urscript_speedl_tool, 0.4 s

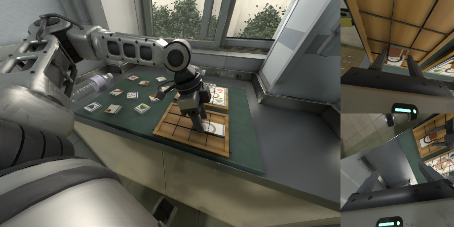R 284 39 157, 0 100 0, -83 0 56, 110. L 102 264 252, 40 90 -15, 35 0 94, 56. Base. Head 34 42. Camera 300, 0 67 74, 100 0 0

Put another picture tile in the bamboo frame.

speedl(in_tool([0.000, 0.000, 0.000, 0.00, 0.00, 0.00]), a=5) # right
rq_move(0) # right
speedl(in_tool([-0.003, 0.014, -0.036, 0.00, 0.03, 0.02]), a=5) # left
rq_move(125) # left
set_base([0.000, 0.000, 0.000])
set_head([0.00, 0.00])
